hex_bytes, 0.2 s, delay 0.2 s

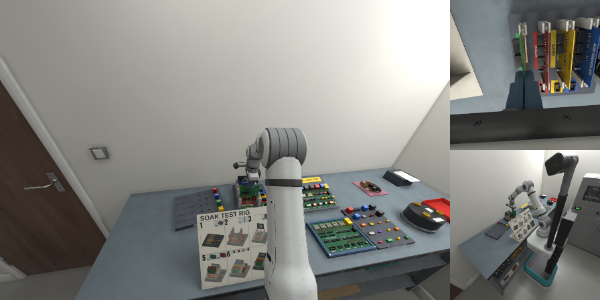R 141 596 636, -1 100 1, -6 -1 100, 0. Base. Camera 791, 0 49 87, 100 0 0

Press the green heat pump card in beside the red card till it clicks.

7FA7FE801800800800FF0800800800
